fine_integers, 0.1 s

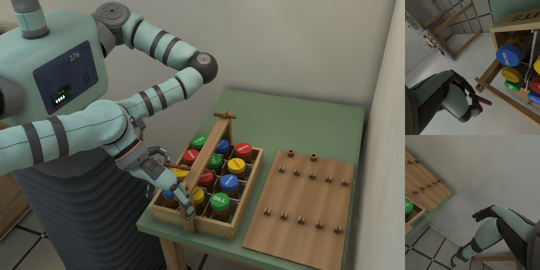R 508 -171 1069, -1 0 -100, 100 0 -1, 81, tips 13 -10 103, 18 89 104, 3 90 105. L 403 -30 1006, 93 31 -20, -24 92 30, 1, tips 15 -27 90, 16 -46 92, 6 -37 56. Base. Camera 860 -534 1624, -45 65 -62, 86 51 -9
50794,-17058,106866,-22188,-22166,48,8060,1261,-1034,10330,1783,8898,10428,339,8962,10528,40270,-3028,100645,-80,17929,4580,135,1496,-2746,8984,1558,-4598,9167,561,-3684,5617,0,0,0

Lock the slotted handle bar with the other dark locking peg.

50794,-17042,106868,-22198,-22180,59,8060,1258,-1031,10331,1785,8896,10429,337,8961,10529,37670,-5219,100516,1377,17025,4794,4,1538,-3024,8874,1658,-4342,9020,556,-3687,5655,-6,9,1
